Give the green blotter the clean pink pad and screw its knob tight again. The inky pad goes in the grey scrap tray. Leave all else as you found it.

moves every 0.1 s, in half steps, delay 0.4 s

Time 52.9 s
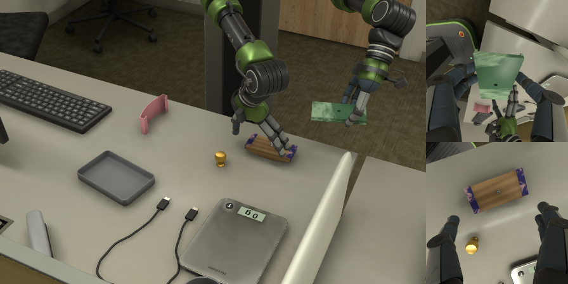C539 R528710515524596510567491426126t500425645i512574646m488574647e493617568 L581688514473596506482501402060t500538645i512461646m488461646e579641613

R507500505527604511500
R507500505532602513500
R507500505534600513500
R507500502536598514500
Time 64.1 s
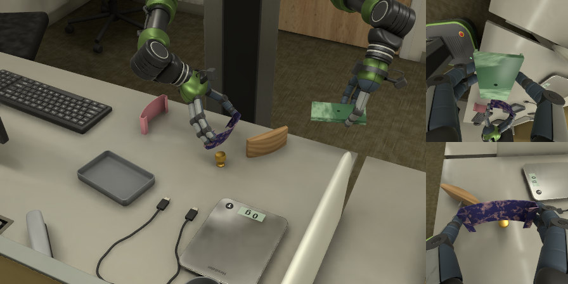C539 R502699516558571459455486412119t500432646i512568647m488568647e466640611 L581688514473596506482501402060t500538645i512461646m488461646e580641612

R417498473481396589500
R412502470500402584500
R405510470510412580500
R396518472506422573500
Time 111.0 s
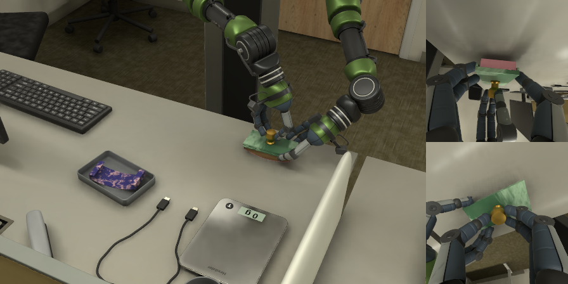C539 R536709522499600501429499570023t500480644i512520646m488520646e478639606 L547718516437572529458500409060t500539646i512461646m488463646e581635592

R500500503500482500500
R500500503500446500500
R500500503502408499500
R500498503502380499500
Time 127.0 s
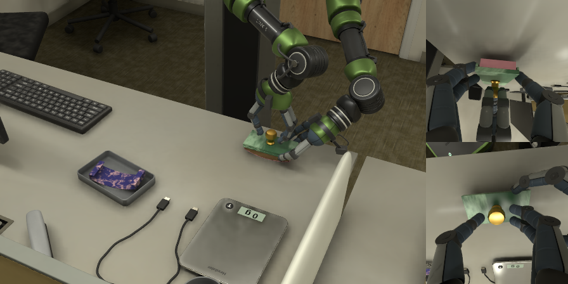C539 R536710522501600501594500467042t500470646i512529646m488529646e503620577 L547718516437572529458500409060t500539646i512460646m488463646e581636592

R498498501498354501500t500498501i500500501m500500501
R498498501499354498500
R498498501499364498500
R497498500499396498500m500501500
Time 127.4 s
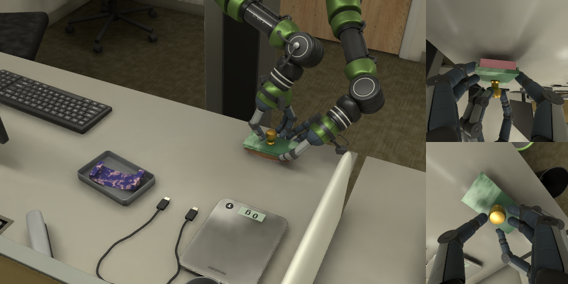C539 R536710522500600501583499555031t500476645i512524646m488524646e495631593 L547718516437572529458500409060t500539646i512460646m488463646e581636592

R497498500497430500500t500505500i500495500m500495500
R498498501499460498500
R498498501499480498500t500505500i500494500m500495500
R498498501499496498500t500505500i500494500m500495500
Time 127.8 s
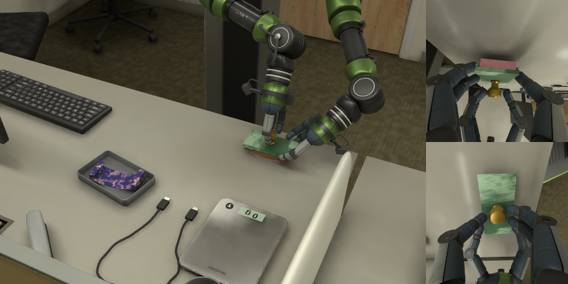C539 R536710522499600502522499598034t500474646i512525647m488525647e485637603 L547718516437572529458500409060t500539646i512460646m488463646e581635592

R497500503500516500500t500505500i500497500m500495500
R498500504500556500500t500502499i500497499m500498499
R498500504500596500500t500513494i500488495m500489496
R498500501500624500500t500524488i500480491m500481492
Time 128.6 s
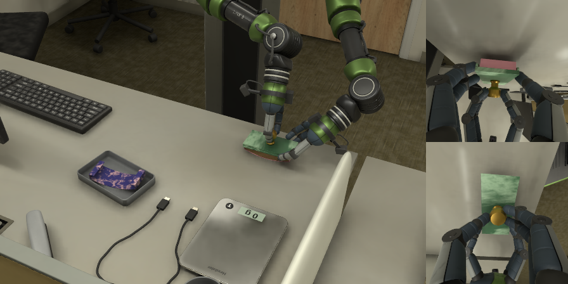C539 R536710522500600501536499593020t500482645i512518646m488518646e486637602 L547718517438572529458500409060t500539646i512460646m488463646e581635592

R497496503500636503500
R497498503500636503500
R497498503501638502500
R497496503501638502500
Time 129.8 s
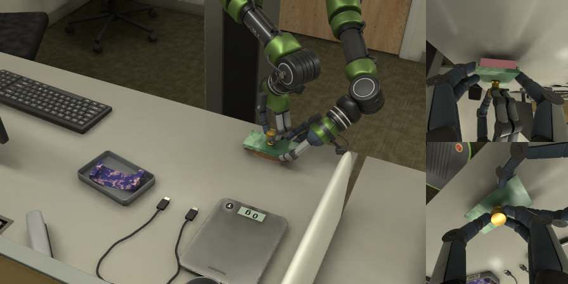C539 R536710522499600500546500411018t500483644i512518646m488518646e502617572 L547718516437572529458500409060t500539646i512461646m488463646e581636592

R498498501500628497500
R498496501500618497500
R500496500500606497500
R500496500500594497500
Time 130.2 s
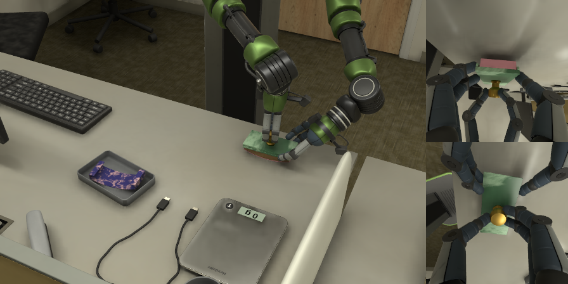C539 R536710522498600500472500404018t500483644i512518646m488518646e494622575 L547718516437572529458500409060t500539645i512461647m488463646e581636592

R500498500499584498500
R500498500499576498500
R500496500499564498500
R500496500499542498500
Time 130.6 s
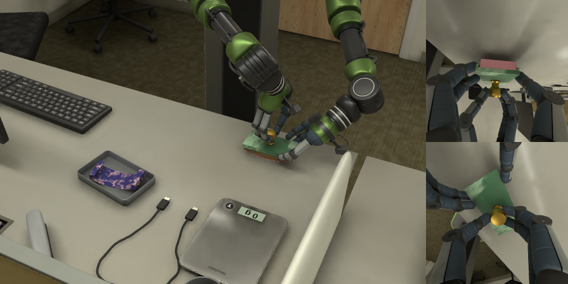C539 R536710522499600501420500440018t500483644i512517646m488518646e486630585 L547717516437572529457500410060t500539645i512461647m488463646e581636592

R499496498
Lt500493499m500502500
hold
R499498498499504498500
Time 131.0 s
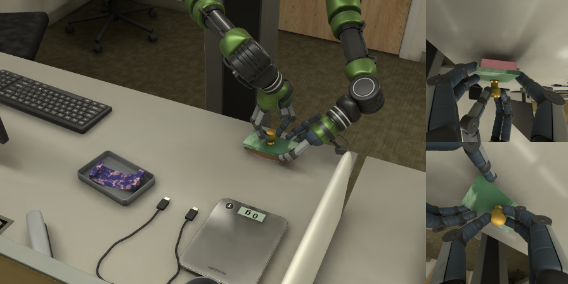C539 R537710522499600501403500476018t500483644i512517646m488518646e482634592 L547717516437572530457500410061t500540645i512462647m488463646e581635591

hold
hold
R497496497497522500500
R497496497497540500500
R497498497497556500500
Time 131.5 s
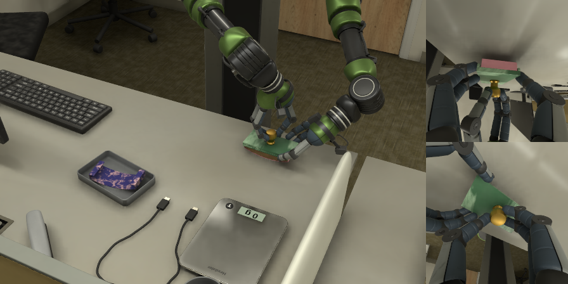C539 R537710522499600501402500481018t500483644i512517646m488518646e482635594 L547717516438572530457500410061t500540645i512462647m488463646e581635591

R497498497499560498500
R497496497499546498500i500478491m500477489
hold
Lt500491499m500503500
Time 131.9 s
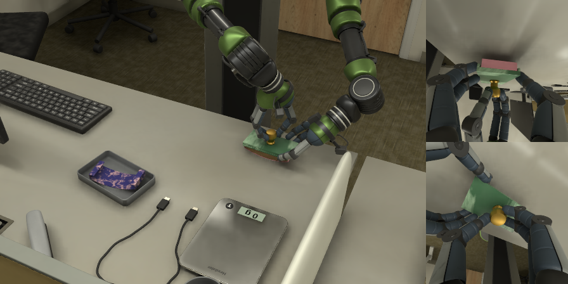C539 R537710522499600501401499490018t500483644i512517646m488518646e481635595 L547717516438572530457500410061t500540645i512462647m488463646e581635591

hold
Li500503500
hold
Rt500514494i500489496m500488495 Li500502500
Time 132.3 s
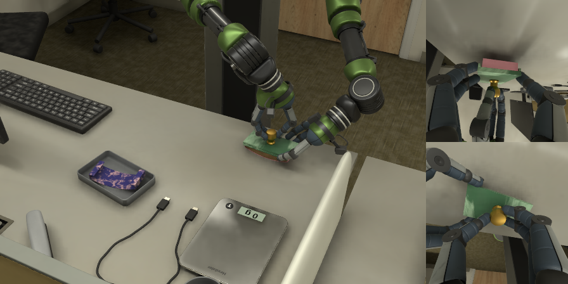C539 R537710522500600502401500516018t500482644i512517646m488518646e480637599 L547717516438572530457500410061t500541645i512463647m488463646e581635591

Rt500499500i500499500m500499500
Rt500499500i500501500m500501500
Rt500498500i500503500m500503500 Lm500502501
Rt500498500i500505500m500504500 Lt500493500
Rt500493500i500509500m500509500 Lt500494500m500502500
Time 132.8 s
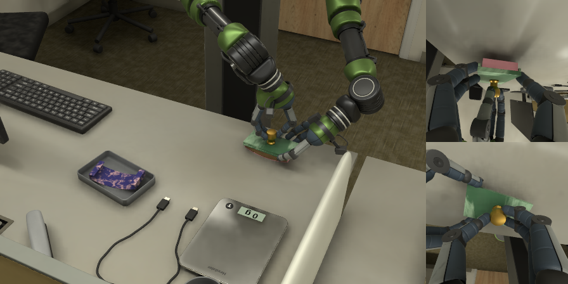C539 R537710522500600501401500516019t500481644i512517646m488518646e480637599 L547717516438572530457500410061t500540645i512462647m488463646e581635591

Rt500485500i500514500m500513500 Lt500495500i500503500
Ri500512500
Rt500492500m500507500 Lt500496500
Ri500504501
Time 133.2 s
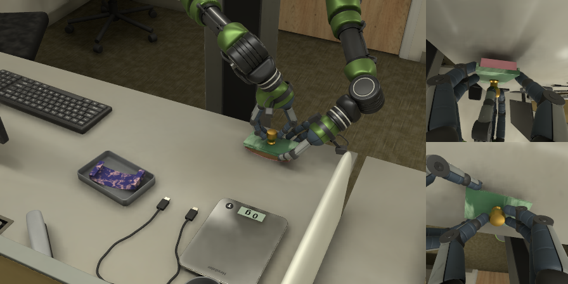C539 R536710522500600501401500517026t500477645i512520646m488521646e480637600 L547717516437572529458500409060t500539645i512461647m488462647e581635592

Rt500500501 Lt500498500i500502500m500501500
Lt500499500i500499500m500499500
Rm500501500 Lt500501500i500498500m500498500
Lt500503500i500497500m500497500
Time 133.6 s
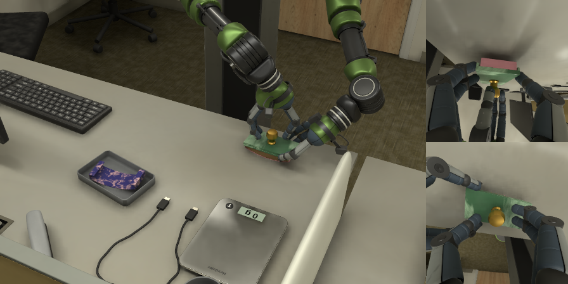C539 R536710522500600501402500517052t500464645i512533646m488533646e480637600 L547718516437572529458500409061t500539645i512461647m488462647e581635592

Lt500504500i500496500m500496500
Lt500508500i500492500m500491500
Lt500513500i500487500m500486500
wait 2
Li500498499
R500494503
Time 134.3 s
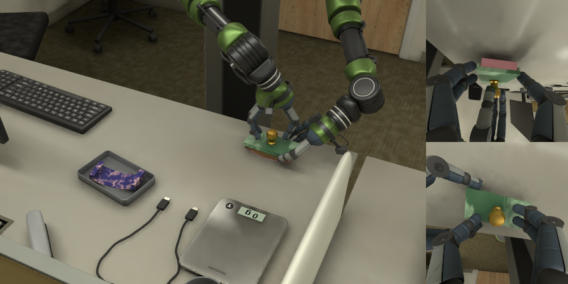C539 R536710522500600501401500517053t500464646i512534647m488534646e480637600 L547718517437572529458500409074t500546646i512454647m488456647e581636592

R500484503
R498468504 L502496499
R494450508 L506492498
R485434520 L513486494
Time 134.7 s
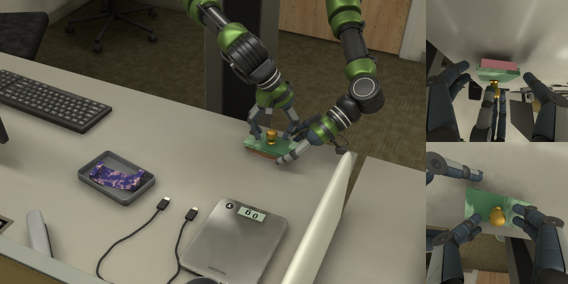C539 R536710522500600501401500517053t500464646i512534647m488534646e480637600 L547718516437572529458500409092t500555646i512446647m488446647e581636592

R474424535 L522476489
R465418548 L531464487
R457416557 L541448487
R460424555 L547434487
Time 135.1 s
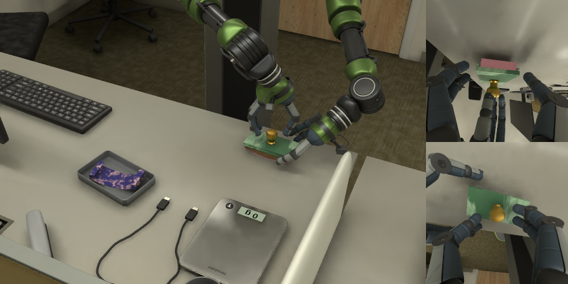C539 R536705522500600501401500517053t500464646i512534647m488534646e478638602 L548717516437572529458500409092t500555646i512446646m488446647e581635591

R466440544 L550424492
R478460529501500502500 L546428493
R487478516 L536442496
L524462498
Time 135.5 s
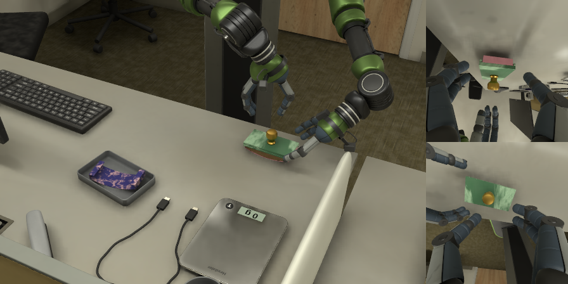C539 R532693528500600500402500517053t500464646i512534647m488534646e475639608 L552712514437572529458500409092t500555646i512446646m488446647e582635591

hold
hold
hold
hold
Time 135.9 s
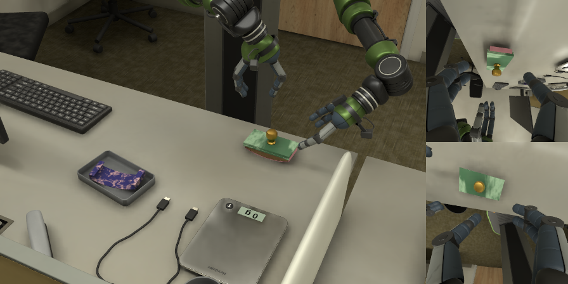C539 R527685534500600501401500517053t500464646i512534647m488534646e472640614 L560701512438573529458500409092t500555646i512446646m488446647e584636593

L498498501
hold
hold
hold
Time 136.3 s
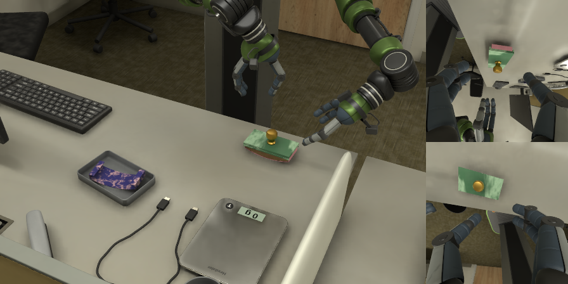C539 R527685534500600501402500517053t500464646i512534647m488534646e472640614 L561699512437572529458500409092t500555646i512446646m488446647e584636593

hold
hold
hold
hold
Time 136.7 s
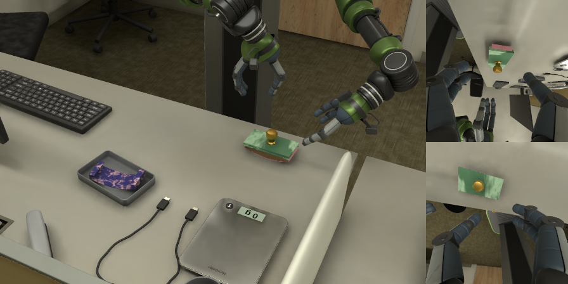C539 R527685534500600501401499517053t500464646i512534647m488534646e472640614 L561699512437572529458500409092t500555646i512446646m488446647e584636593

hold
hold
hold
hold
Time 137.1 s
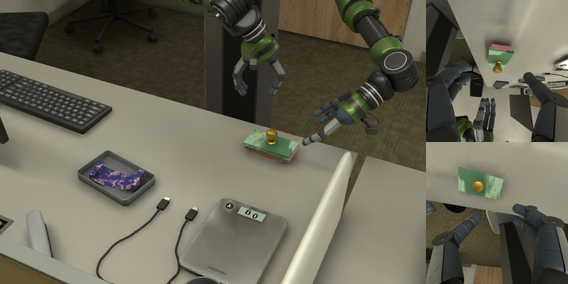C539 R527685534500600501401499517053t500464646i512534647m488534646e472640614 L561699512437572529458500409092t500555646i512446646m488446647e584636593

done
